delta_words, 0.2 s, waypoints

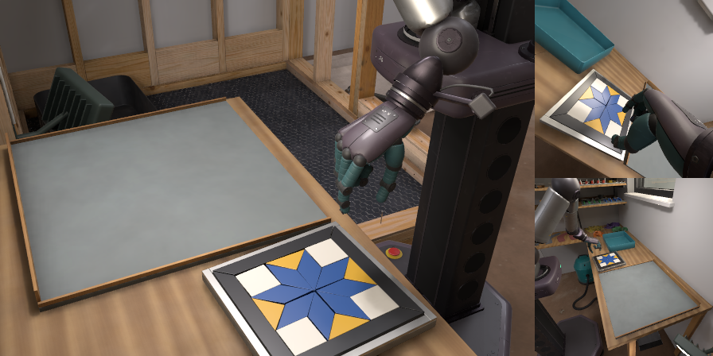R 135 504 681, -7 100 -4, -87 -8 -49, 32, tips 15 15 124, 15 79 125, 6 43 74, -10 40 66, -22 39 59. Base. Camera 650, 0 57 83, 100 0 0

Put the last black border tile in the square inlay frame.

R left 13 up 52 away 20 tipaway 2 tipright 3 close 1t500500500i500500500m500500500r500500500l501500500 B500500500
